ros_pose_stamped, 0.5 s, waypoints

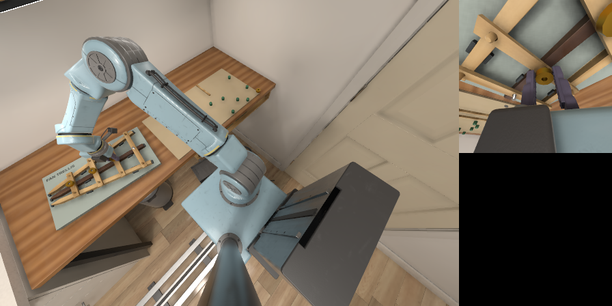R 532 290 933, 1 0 -100, 70 72 1, 25. Base. Camera -18 140 1546, 30 -32 -90, -72 -69 0
pose: {position: {x: 0.5316, y: 0.2899, z: 0.9331}, orientation: {x: 0.376, y: 0.927, z: 0.003, w: 0.004}}
gripper: {position: 0.0252}
base: {forward: 0.0000, left: 0.0000, turn_left: 0.000}

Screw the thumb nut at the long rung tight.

pose: {position: {x: 0.5299, y: 0.3022, z: 0.9330}, orientation: {x: 0.806, y: 0.592, z: 0.004, w: 0.002}}
gripper: {position: 0.0003}
base: {forward: 0.0000, left: 0.0001, turn_left: 0.000}
